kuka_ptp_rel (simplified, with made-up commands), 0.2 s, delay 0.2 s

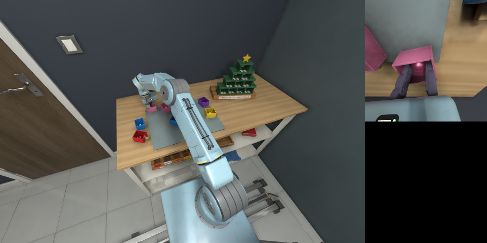R joints -7 59 20 58 -41 78 -11, 710 177 41, 0 0 -100, -24 97 0, 30. Torso joints 440. Base. Camera 15 160 626, 63 -21 -75, -32 -95 0

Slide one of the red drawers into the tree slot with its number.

PTP_REL {A1 0.02, A2 -1.61, A3 -0.14, A4 -0.19, A5 -0.08, A6 2.11, A7 -1.18}
